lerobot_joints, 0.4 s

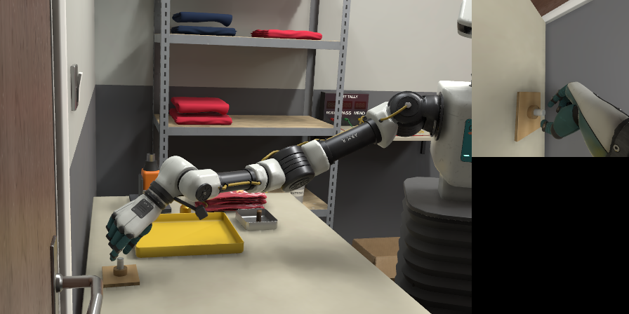R joints 33 56 50 34 -48 -26, 443 -798 62, -10 -50 -86, 98 -20 0, 17, tips 15 24 124, 15 70 126, 7 43 74, -10 40 66, -21 40 59. Torso joints 290. Base. Camera 1522 -265 539, -95 -24 -20, -25 97 4
{"j1.pos": 32.9, "j2.pos": 56.3, "j3.pos": 50.2, "j4.pos": 33.6, "j5.pos": -47.9, "j6.pos": -26.4, "grip.pos": 18, "thumb_x.pos": 15.3, "thumb_y.pos": 23.9, "thumb_z.pos": 124.2, "index_x.pos": 15.3, "index_y.pos": 69.7, "index_z.pos": 125.7, "middle_x.pos": 6.6, "middle_y.pos": 43.0, "middle_z.pos": 73.6, "ring_x.pos": -9.8, "ring_y.pos": 40.0, "ring_z.pos": 66.0, "little_x.pos": -21.1, "little_y.pos": 39.5, "little_z.pos": 59.3, "t1.pos": 290.1, "forward.pos": 0.0, "left.pos": 0.0, "turn_left.pos": 0.0}

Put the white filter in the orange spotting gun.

{"j1.pos": 33.4, "j2.pos": 54.8, "j3.pos": 47.9, "j4.pos": 32.7, "j5.pos": -45.7, "j6.pos": -27.2, "grip.pos": 18, "thumb_x.pos": 15.4, "thumb_y.pos": 24.0, "thumb_z.pos": 124.3, "index_x.pos": 15.2, "index_y.pos": 70.1, "index_z.pos": 125.7, "middle_x.pos": 6.6, "middle_y.pos": 43.1, "middle_z.pos": 73.7, "ring_x.pos": -9.9, "ring_y.pos": 39.9, "ring_z.pos": 65.9, "little_x.pos": -20.8, "little_y.pos": 39.5, "little_z.pos": 59.4, "t1.pos": 290.1, "forward.pos": 0.0, "left.pos": 0.0, "turn_left.pos": 0.0}
